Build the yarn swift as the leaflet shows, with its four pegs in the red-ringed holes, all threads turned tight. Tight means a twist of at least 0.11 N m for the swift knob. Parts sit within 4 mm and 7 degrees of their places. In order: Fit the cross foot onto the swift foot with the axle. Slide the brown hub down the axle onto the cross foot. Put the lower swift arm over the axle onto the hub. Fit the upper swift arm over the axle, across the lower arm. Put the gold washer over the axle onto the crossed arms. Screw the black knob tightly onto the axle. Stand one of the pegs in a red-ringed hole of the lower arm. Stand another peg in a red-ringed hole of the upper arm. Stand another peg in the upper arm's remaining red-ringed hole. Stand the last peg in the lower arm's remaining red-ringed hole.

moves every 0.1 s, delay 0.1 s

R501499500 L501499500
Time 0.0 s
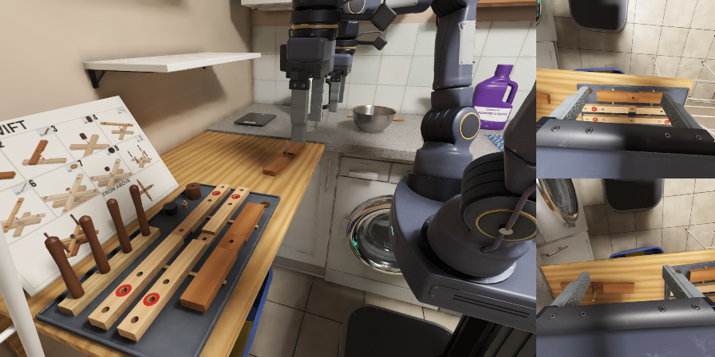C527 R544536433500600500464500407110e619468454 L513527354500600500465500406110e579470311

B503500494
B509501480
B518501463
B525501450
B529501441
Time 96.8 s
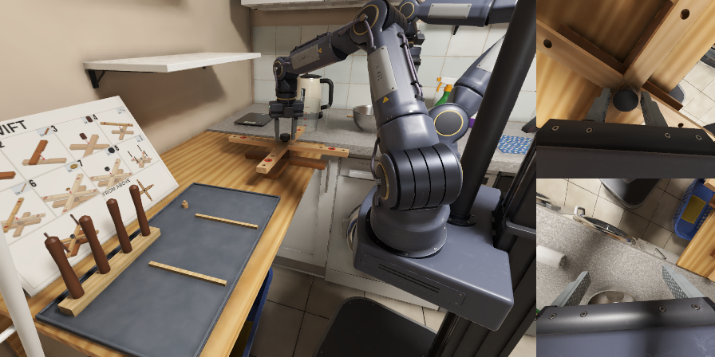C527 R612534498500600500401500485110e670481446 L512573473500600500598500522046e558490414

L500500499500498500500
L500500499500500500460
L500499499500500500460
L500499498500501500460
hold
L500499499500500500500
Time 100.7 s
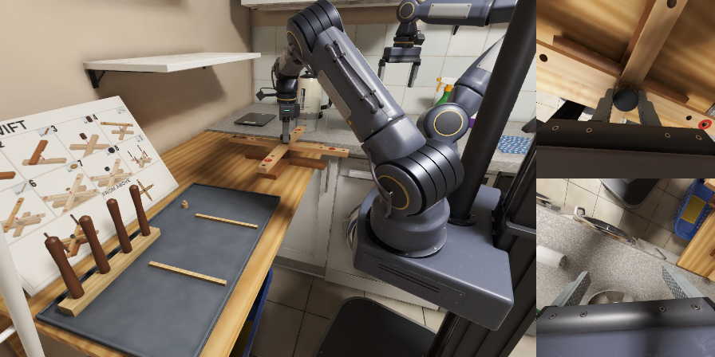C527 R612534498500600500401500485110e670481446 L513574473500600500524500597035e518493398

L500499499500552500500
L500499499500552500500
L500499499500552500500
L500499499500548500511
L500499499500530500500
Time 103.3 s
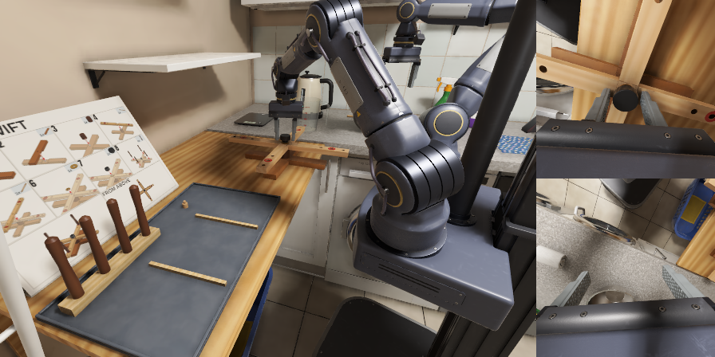C527 R612534498500600500401500485110e670481446 L512574473500600500400500497046e532488403

L500499499500448500500
L501499499500447500500
L501499498500448500500
L500499499500449501500
L500500499500447500500e518500508
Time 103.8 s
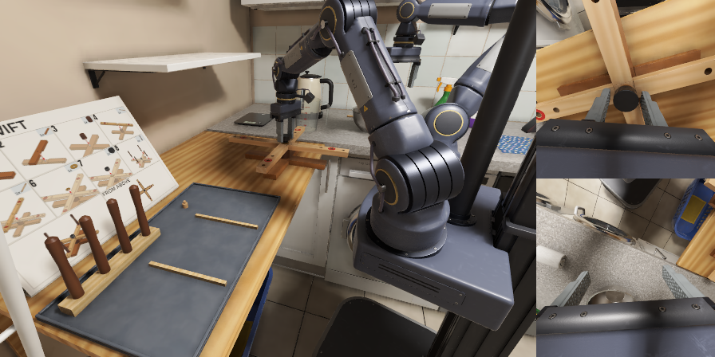C527 R612534498500600500401500485110e670481446 L512574473500600500448500415046e540487406

L500500499500448500500
L500499498500447500500
L500499498500448500500
L500499498501449500500
L500499499501448501500
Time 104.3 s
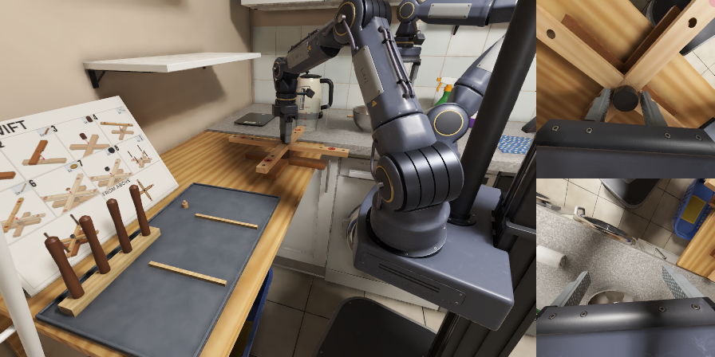C527 R612534498500600500401500485110e670480446 L512574473500600500543500410046e548487409

L501500499500448500500
L501500499500447500500
L500499499500447500500
L500499498500447500500
L500499498500451500500
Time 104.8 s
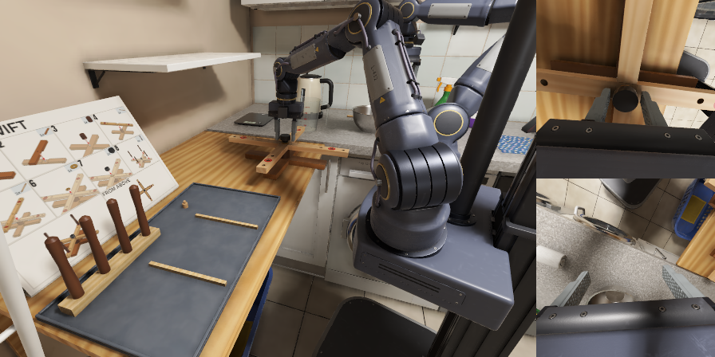C527 R612534498500600500401500485110e670480446 L512574473500600500599500487046e556489413

L500499498500470500500
hold
hold
L500500499500500500460
L500500499500500500460
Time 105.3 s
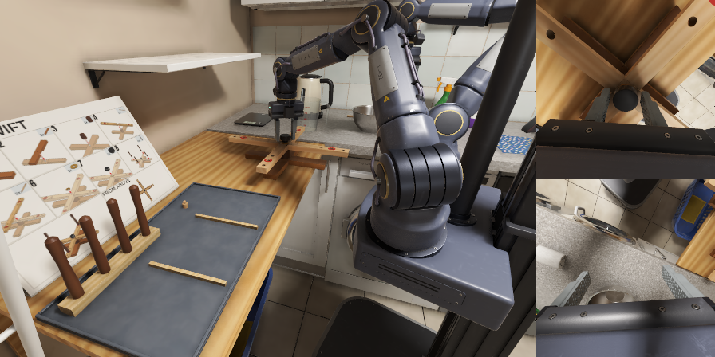C527 R611534498500600500401500485110e670480446 L512574473500600500597500524046e558490415

L500499499500500500460
L500499498
L500499498500500500461
hold
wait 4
L501500498500522500500
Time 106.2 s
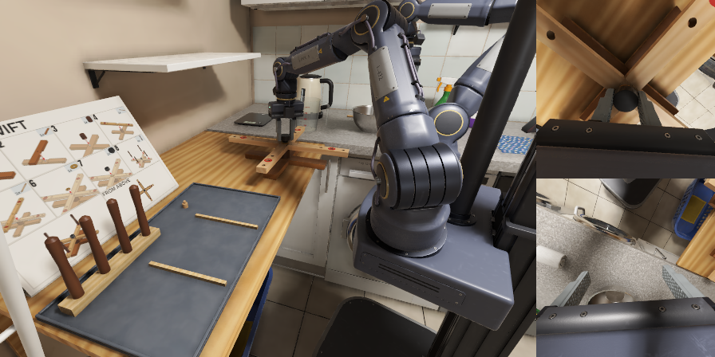C527 R612534498500600500401500485110e670481446 L512574474500600500597500524035e558490415

L501500498500544500500
L500500498500553500500
L500500498500552500500
L500500498500553500500
L500500498500552500500
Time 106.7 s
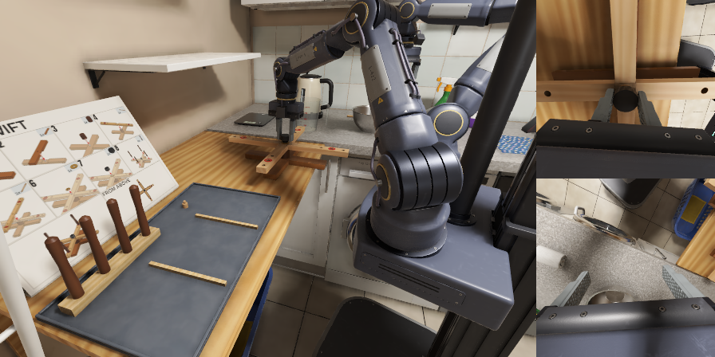C527 R612534498500600500401500485110e670481446 L512574474500600500578500437035e550488411

L500500498500553500500e488498494
L500500498500553500500
L500500498500553500500
L500500498500550500500
L500500499500538500500
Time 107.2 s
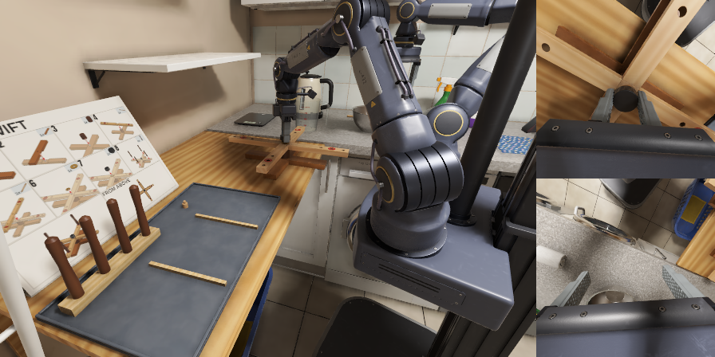C527 R612534498500600500401500485110e670481446 L513574473500600500491500400035e543487407

L500500499500525500500
L500500499500518500500
L500500499500517500500
L500500499500517500500
L500500499500519500500
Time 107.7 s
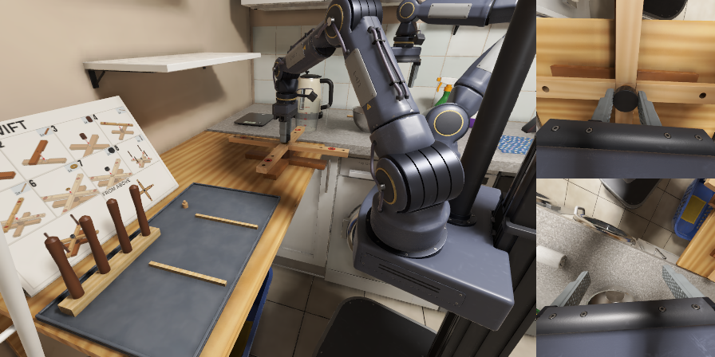C527 R612534498500600500401500485110e670481446 L512574473500600500453500411035e540487406

L500500499500532500500
L500500499500545500500
L500500499500551500500
L500500499500550500500
L500500499500538500500
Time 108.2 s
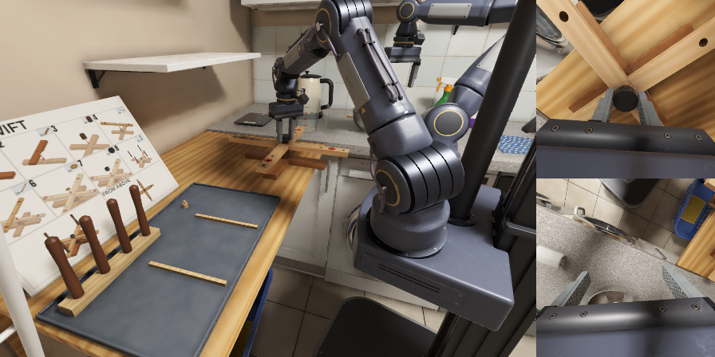C527 R612534498500600500401500485110e670481446 L512574473500600500404500472035e533487403

L500500499500524500500
L500500499500518500500
L500500499500517500500
L500500499500517500500
L501500499500520500500
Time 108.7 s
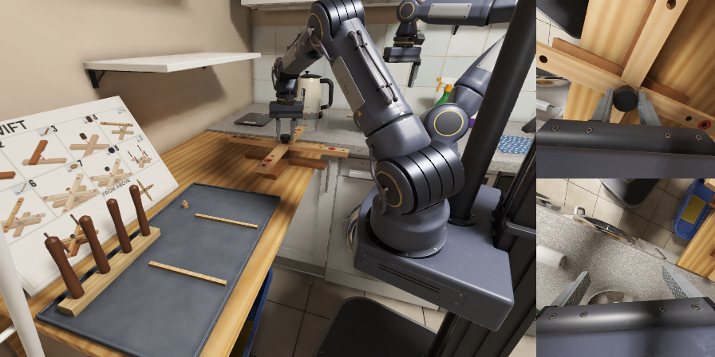C527 R612534498500600500401500485110e670481446 L512574473500600500401500510035e530488402

L501500499500532500500
L501500499500544500500
L501500499500551500500
L501500499500550500500
L501500499500537500500
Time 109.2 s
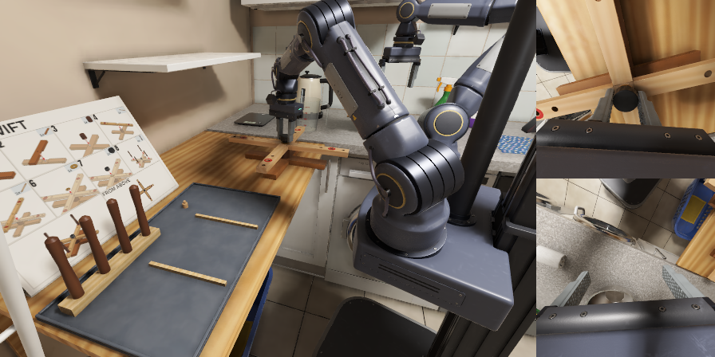C527 R611534498500600500401500485110e670481446 L512574473500600500437500578035e524490400

L501500499500525500500
L501500499500518500500
L501500499500517500500
L501500499500517500500
L501500499500520500500
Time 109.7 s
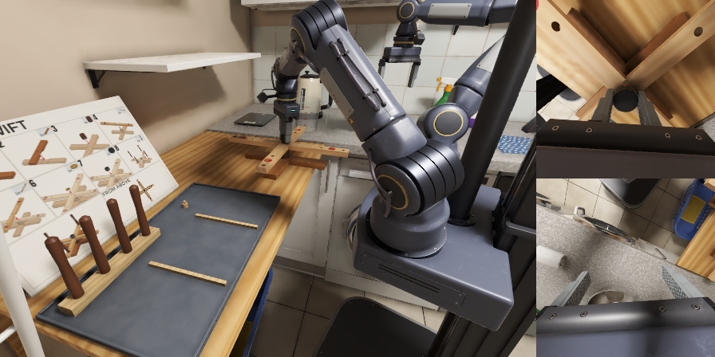C527 R611534498500600500401500485110e670481446 L512574473500600500472500596035e522491399

L501500499500532500500
L501500499500543500500
L501500499500536500500
L501500498500523500500
L501500498500513500500
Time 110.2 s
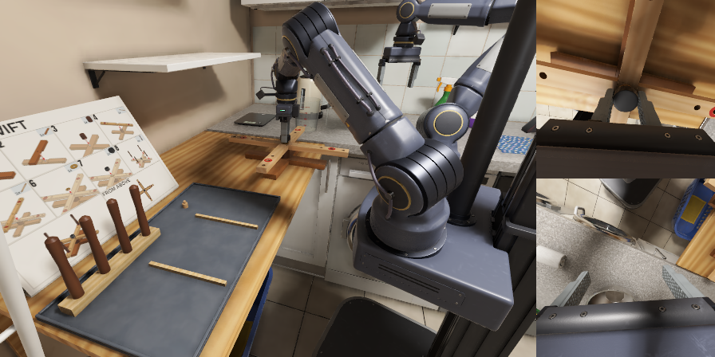C527 R611534498500600500401500485110e670481446 L512574473500600500530500595035e518493398

L501500498500508500500
L501500499500506500500
L501500499500506500500
L500500499500505500500
L500500498500506500500
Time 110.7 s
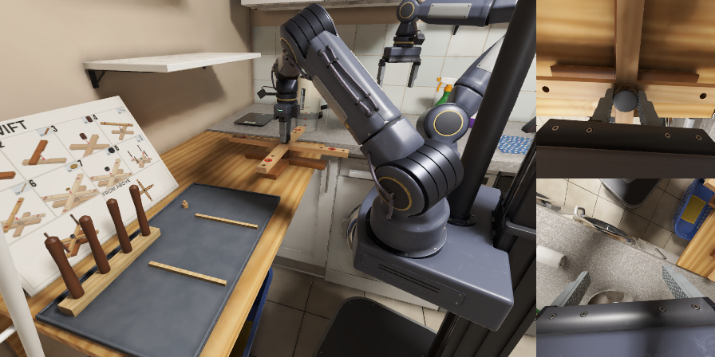C527 R612534498500600500401500485110e670481446 L512574473500600500544500590035e517494398

L501500498500510500500
L501500498500515500500
L501500498500517500500
L500500499500517500500
L500500498500517500500
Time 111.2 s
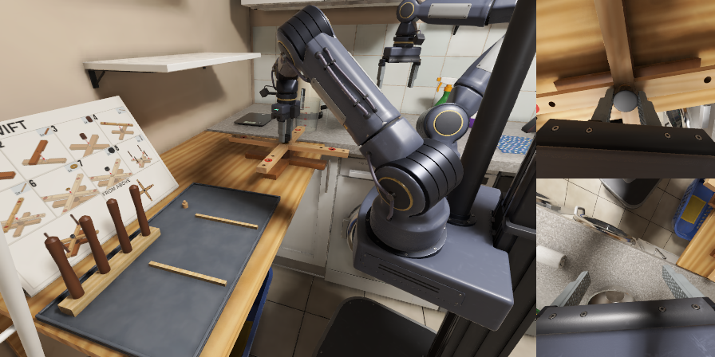C527 R612534498500600500401500485110e670481446 L512574473500600500565500576035e515495397

L500500498500517500500
L500500498500517500500
L500500498500517500500
L500500498500518500500
L500499499500498500500
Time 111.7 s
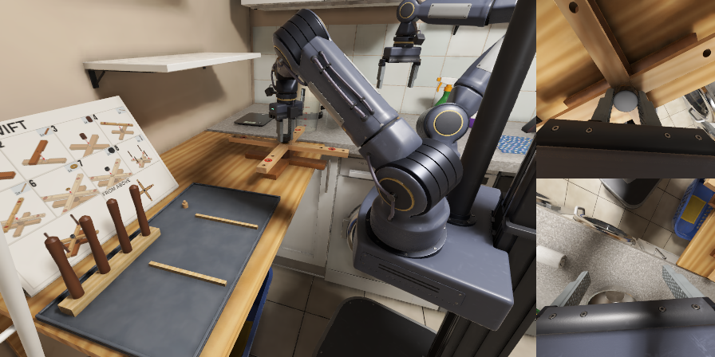C527 R612534498500600500401500485110e670481446 L512574474500600500586500551035e513496397

L500499499500491500500
hold
hold
hold
L500499498500505500500
L500499498500510500500
